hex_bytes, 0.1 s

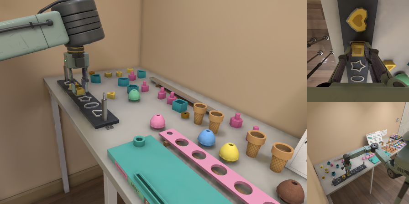R -293 328 845, 1 100 0, 81 -1 58, 32. Base. Camera 370, 2 41 91, 100 -6 0

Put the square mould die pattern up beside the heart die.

800800800800800800A3C800800800
